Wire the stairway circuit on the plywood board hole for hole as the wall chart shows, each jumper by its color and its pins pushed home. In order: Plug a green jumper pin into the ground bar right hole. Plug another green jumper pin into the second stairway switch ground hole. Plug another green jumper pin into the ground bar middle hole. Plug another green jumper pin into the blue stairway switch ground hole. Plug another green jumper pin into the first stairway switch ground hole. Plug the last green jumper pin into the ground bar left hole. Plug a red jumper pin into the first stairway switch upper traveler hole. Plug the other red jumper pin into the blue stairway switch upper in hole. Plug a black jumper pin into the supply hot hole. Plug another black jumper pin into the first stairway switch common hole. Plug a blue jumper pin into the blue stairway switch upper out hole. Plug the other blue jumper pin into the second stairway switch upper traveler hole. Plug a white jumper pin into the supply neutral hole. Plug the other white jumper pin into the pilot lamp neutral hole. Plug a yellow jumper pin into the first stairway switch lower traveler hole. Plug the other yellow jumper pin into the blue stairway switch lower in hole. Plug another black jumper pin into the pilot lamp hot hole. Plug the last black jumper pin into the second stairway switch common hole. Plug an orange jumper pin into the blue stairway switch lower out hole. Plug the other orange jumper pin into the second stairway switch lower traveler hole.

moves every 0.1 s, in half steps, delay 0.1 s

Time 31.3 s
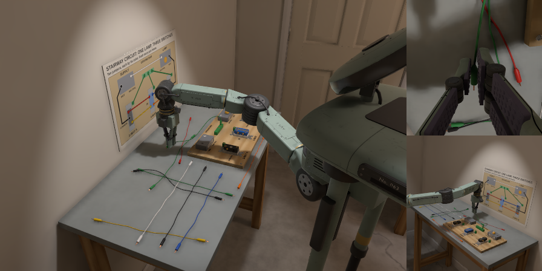C533 R462694536500600500586500449007e549644512

R522456521511486494500
R529440531515480493500
R541428542519474492500
R550424550521470491500
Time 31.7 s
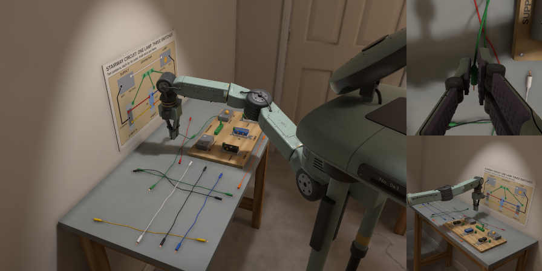C533 R468682542504599511593501462007e552637511

R559428558521470491500
R563434565522468493500
R567446569523468494500
R570450572525468496500
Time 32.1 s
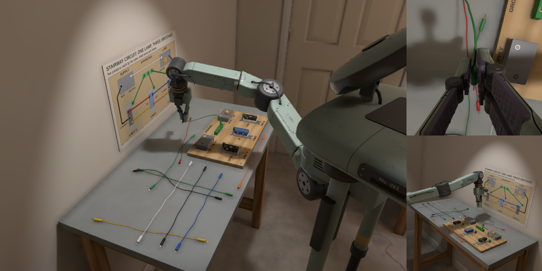C533 R479670553504597526598500481007e560630512

R571454574524470499500e582490517
R573452577524470499500e588504518
R572454576524470501500e586514519
R571454574524468501500e588518515
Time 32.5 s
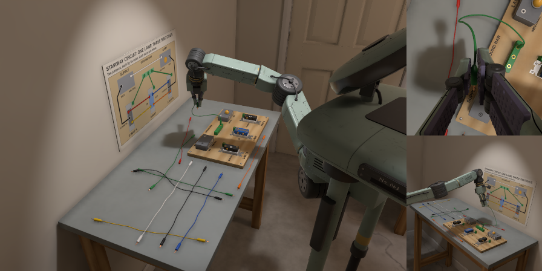C533 R496659571496589545600501507007e581628515

R572462573524468504500
R574472574524470504500
R575488573525470506500
R577504572523468507500
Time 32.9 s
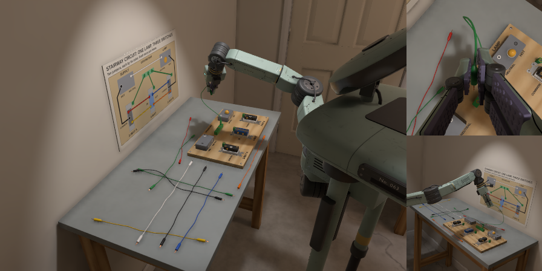C533 R512652586483580557596500529007e601631516

R581520574523468510500
R580530572521468511500
R578534566520468512500
R577538562521468514500
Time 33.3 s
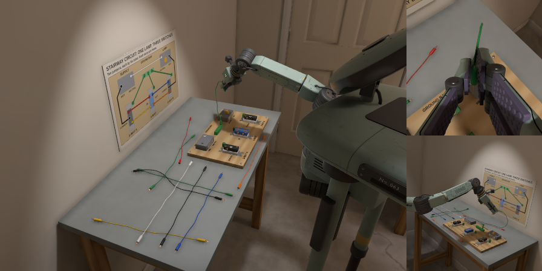C533 R528658601463569562586500551007e622645515

R571546548520470515500
R566558532520470515500
R560570514520470515500
R552576498517472515500
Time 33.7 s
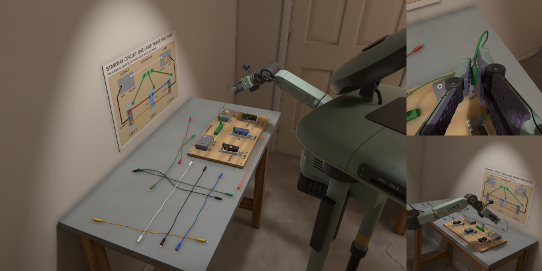C533 R543669608442555561573500569007e638665509

R540578489513476513500
R527568489507482509500
R514556492504490505500
R508542497501496502500
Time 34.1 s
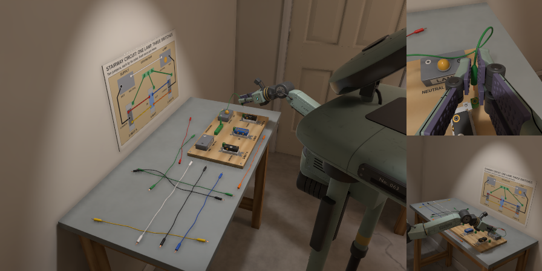C533 R549684606431546556563500578007e644683503

R502528499
R500516500
R500506500
hold
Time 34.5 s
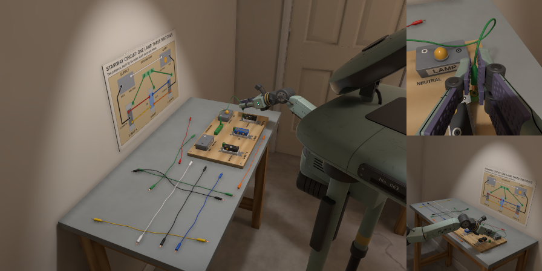C533 R549688606431546556563500578007e644685502

hold
R502504499
R503508498
R500512500
R497512502
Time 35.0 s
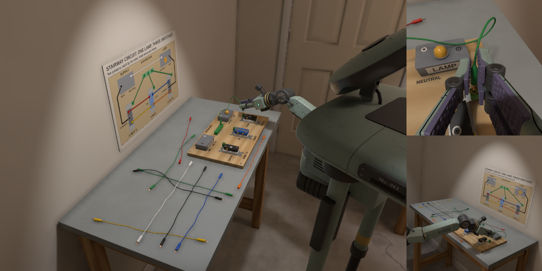C533 R550689606431546556563500578007e644686502

R497510502
R498508504
R498506501
R498506501
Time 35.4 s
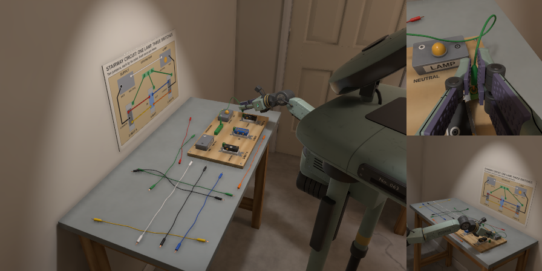C533 R549690606431546556563500578007e644687502

hold
hold
R502506499
R505504496
R508504494
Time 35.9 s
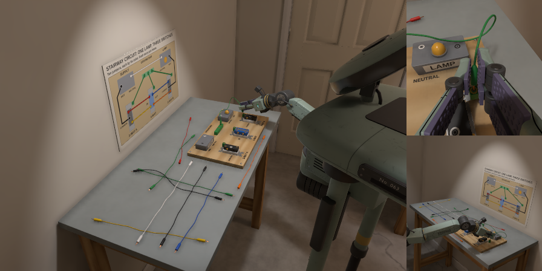C533 R549690606431545556563500578007e644687502

R509502493
R511502491
R511504491
R511506491
